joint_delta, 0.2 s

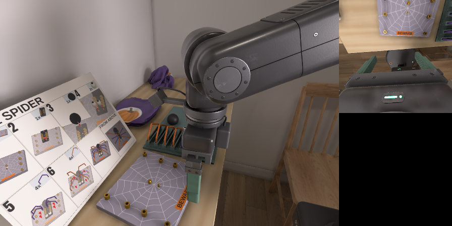R joints -20 14 97 0 69 20, 433 66 170, 0 0 -100, 0 -100 0, 110. Torso joints 357. Base. Camera 392 351 459, 30 -82 -48, -94 -33 -2

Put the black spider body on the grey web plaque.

R512501498500502523500 B500500500
